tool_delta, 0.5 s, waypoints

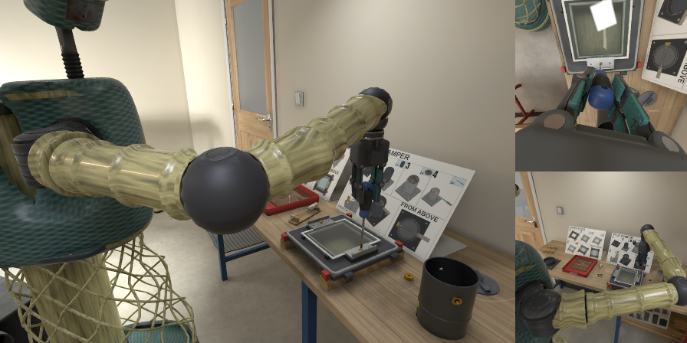R 272 328 713, 0 100 0, 100 0 10, 31. Base. Camera 568, -2 33 94, 100 6 0

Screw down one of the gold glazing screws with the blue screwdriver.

R501499500500500382491 B500500500
